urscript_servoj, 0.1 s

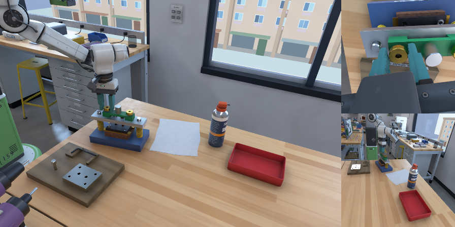R joints -64 51 75 114 -57 -116 -144, 715 36 156, 0 -1 -100, 96 29 0, 33. Torso joints 594. Base. Camera 1285 -685 667, -31 80 -51, 92 39 4
servoj([-1.1127, 0.8913, 1.3146, 1.9896, -0.9980, -2.0195, -2.5184])
rq_move(166)
set_torso([0.594])
set_base([0.000, 0.000, 0.0000])

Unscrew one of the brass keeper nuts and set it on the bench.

servoj([-1.1144, 0.9084, 1.3281, 1.9891, -1.0122, -2.0049, -2.5209])
rq_move(137)
set_base([0.000, 0.000, 0.0001])
